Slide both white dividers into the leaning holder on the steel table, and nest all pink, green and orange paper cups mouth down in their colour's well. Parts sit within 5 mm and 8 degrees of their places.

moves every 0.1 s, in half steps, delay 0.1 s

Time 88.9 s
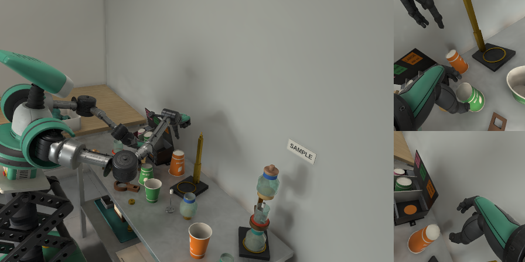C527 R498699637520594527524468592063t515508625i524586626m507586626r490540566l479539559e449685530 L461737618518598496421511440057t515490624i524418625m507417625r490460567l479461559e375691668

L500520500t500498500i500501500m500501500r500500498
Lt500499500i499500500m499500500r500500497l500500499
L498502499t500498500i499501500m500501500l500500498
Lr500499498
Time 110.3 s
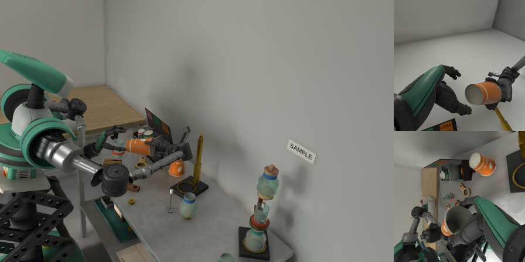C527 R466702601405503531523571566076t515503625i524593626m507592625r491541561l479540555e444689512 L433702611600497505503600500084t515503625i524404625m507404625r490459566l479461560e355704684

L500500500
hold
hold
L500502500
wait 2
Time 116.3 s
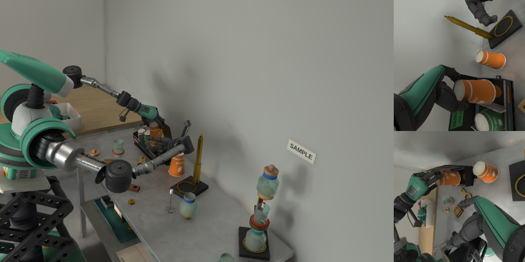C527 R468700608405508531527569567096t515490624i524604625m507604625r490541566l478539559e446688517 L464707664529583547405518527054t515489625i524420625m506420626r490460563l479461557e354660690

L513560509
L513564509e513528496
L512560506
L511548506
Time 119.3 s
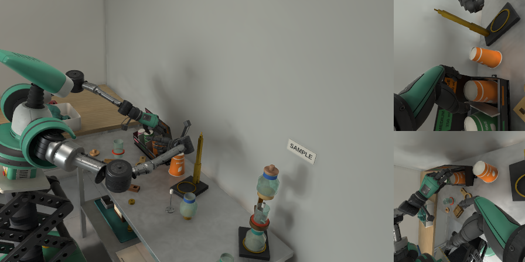C527 R468700608405508531527569567096t515490624i524604625m507604625r490541566l478539559e446688517 L467717666531582548406519527070t515496625i524411625m507411626r490460566l478461559e355666690

R507500508496504491500t500507501i500493501m500495500 L483478502
R514502516491506482500i500494500 L467462508498498499500
R519502524488508476500t500503500i500497500m500495500 L448468522496498498500
R524502528484510469500i500501500m500499500 L435486534495496497500
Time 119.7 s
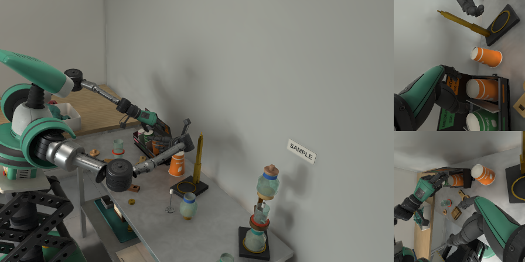C527 R470701610407518533535570563087t515496625i524597625m507600625r490541566l478539559e447686519 L462712667531583547406520526070t515496625i524411625m507411626r490460566l478461560e349664694

R526504532484510467500t500504500i500499500m500498500r500500498l501500499 L440498534495496497500
R526504532484510467500t500501500i500499500m500499500r500499500l501500501 L456500524496496500500e456498520
R526504529484510467500t500503500i500497500m500497500r500500499l500500499 L477500513497498501500e478494509
R526502527484512467500t500498500i500500499m500498500r500500501l500500501
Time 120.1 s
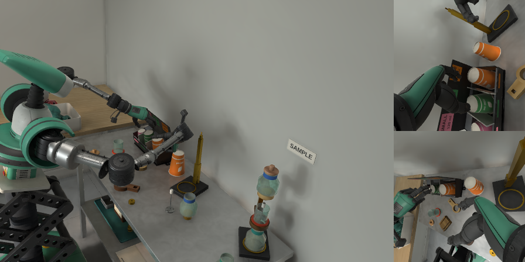C527 R475703616415540535553566553083t515499625i524596626m507598625r490540565l479539559e448683522 L451711673531584545405523523070t515496625i524411625m506411626r490460566l478461560e340664698

R524504528484512467500i500501500m500499500
R523502530484510465500i500501500
R523504530484510467500
R522504532485510468500
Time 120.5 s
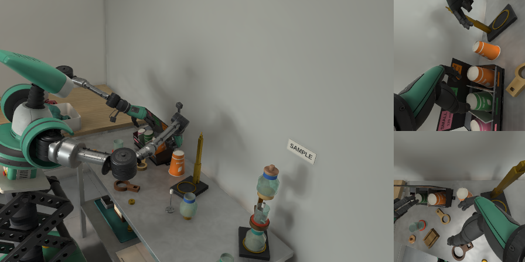C527 R481705622431563535572556541084t515497625i524596625m507596625r490540566l479539560e449679526 L451711673531584545405522523070t515496625i524411625m507411626r490460566l478461560e339664698

R523506530484512467500
R521506529484512467500e503478524
R520504531484510467500e503476529
R522506532484510467500
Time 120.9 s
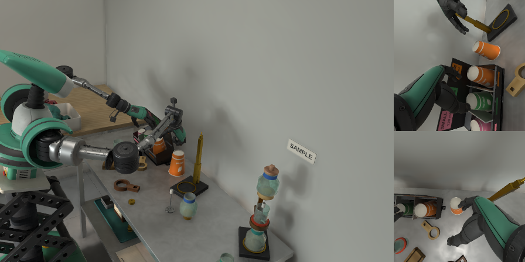C527 R488707629454583531588539527084t515497625i524596625m507596625r490540566l479539560e450674533 L451711673531584545405522523070t515496625i524411625m506411626r490460566l478461560e339664698

R522508532484510467500
R524510533485512468500
R524516533485512468500
R522526532484510467500
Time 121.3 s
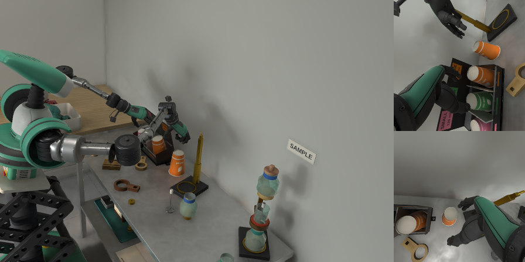C527 R493708635475594524596521518084t515497625i524596625m507596625r490540566l479539560e450672540 L451711673531584545405522523070t515496625i524411625m506411626r490460566l478461560e339664698

R519544528486508470500
R517558524490508477500
R511558513494506486500
R504546505e500512509
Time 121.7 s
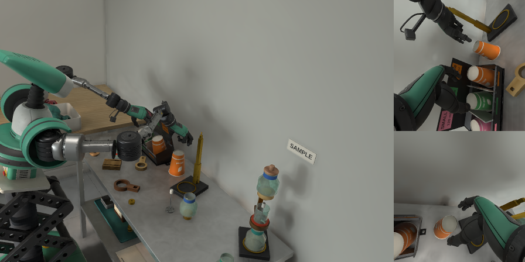C527 R498719641498599515600501510084t515497625i524596625m507596625r490540566l479539560e450675550 L451711673531584545405522523070t515496625i524411625m507411626r490460566l478461560e339664698

R500526500
hold
hold
hold
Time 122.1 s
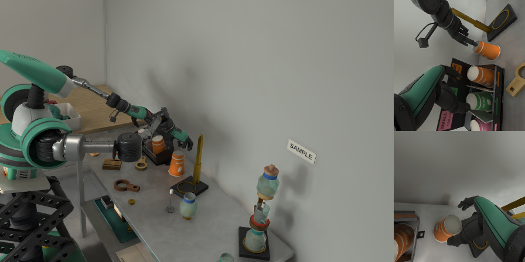C527 R499724641499599515600499509084t515497625i524596625m507596625r490540566l479539560e450676550 L451711673531584545405522523070t515496625i524411625m506411626r490460566l478461560e339664698

R500520500t500502500i500497500m500497500
R500540500t500507500i500492500m500492500
R500544500497498501500t500511500i500488500m500488500
R500532500t500510500i500488500m500488500
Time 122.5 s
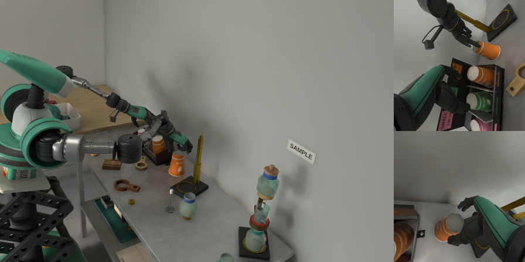C527 R499730642499599514600500510070t515504625i524588625m506588625r490540566l479539560e450678550 L451711673531584545405522523070t515496625i524411625m507411626r490460566l478461560e339664698

R500520500t500510500i500495500m500495500
Rt500502500i500495500m500495500
Rt500497500
Rt500499500i500498500m500498500r500500499l500500499
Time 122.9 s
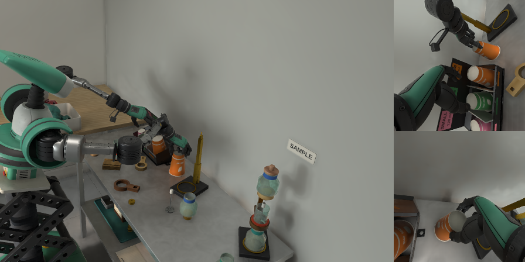C527 R499733642499599513599500510058t515509625i524581625m506581625r490540566l479539560e450679550 L451711673531584545405522523070t515496625i524411625m506411626r490460566l478461560e339664698

Rt500502500r500500498l500500498
Rr500500497
Ri500499500m500499500l500500498
hold
Rt500502500
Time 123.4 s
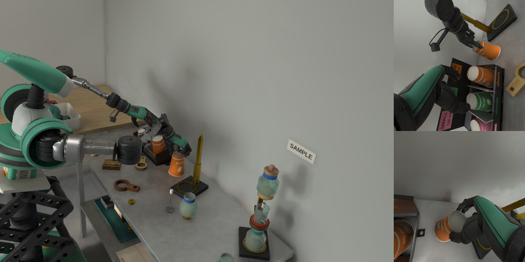C527 R499733642499599513600500510056t515509625i524580625m506580626r490540563l478539557e450679550 L451711673531584545405522523070t515496625i524411625m506411626r490460566l478461560e339664698

hold
Rt500503500m500498500
Ri500498500
hold
R498494499 L496500503
R498470499 L484502519
R493440501503500499500 L468504540
R473418500504504497500e501462489 L453504559498498499500
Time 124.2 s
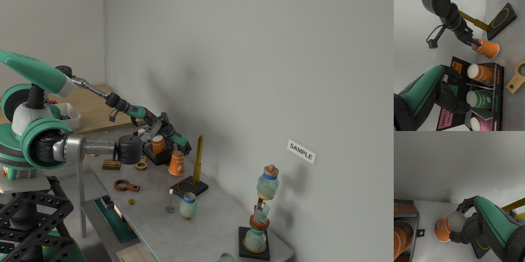C527 R499727641499599514600500510056t515509625i524579625m506580626r490540563l478539557e450677550 L447712677531584545405522523070t515496625i524411625m507411626r490460566l478461560e334665700

R450412497502508496500 L444506573
R427420494505510496500 L440506577496498498500
R410436491505512494500 L441508575e418508511
R404442493505514494500 L446506569e430504504
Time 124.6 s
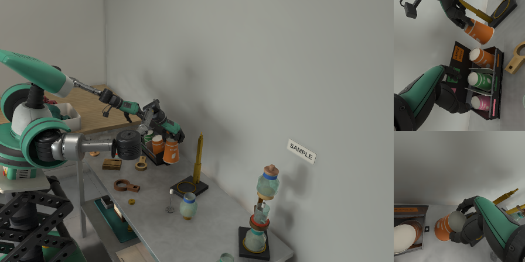C527 R484710640504598518600495503056t515509625i524579625m506580626r490540563l478539557e450670546 L435714693531584544405524522070t515496625i524411625m507411626r490460566l478461560e317667703

R403444497508514493500 L453504559498498499500
R402444506508516493500e494470520 L464502547
R405446518509520491500e491466543 L474504534
R416450544510524489500 L485500519
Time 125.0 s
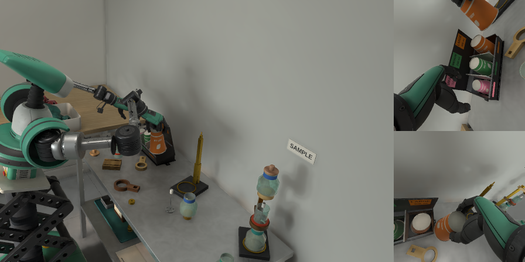C527 R465698642513596524599489490056t515509625i524579625m506580626r490540563l478539557e449664549 L427714703531584543405525521070t515496625i524411625m506411626r490460566l478461560e306668703

R435462568513526489500
R474480581513522489500
R507500578509516491500
R527512557505510496500
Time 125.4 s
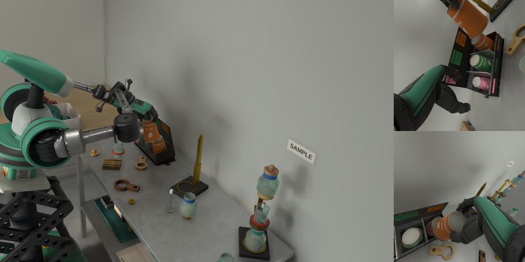C527 R458694657524593528595483473055t515509625i524579625m506580626r490540563l478539557e444662568 L426715704531585543405524521070t515496625i524411625m506411626r490460566l478461560e305669703

R532514534e489502526
R522510514
hold
hold
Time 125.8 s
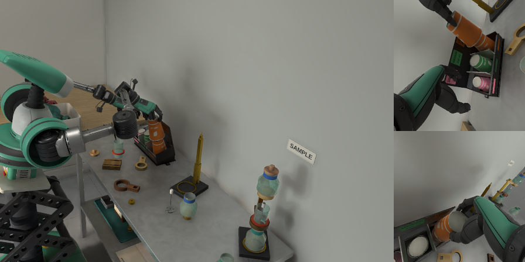C527 R463696662525593528594483471055t515509625i524579625m506580626r490540563l478539557e442663572 L426714704531585544405524521070t515496625i524411625m506411626r490460566l478461560e305669703

L500500500
hold
hold
R504518505497500501500
R510540507t501503500
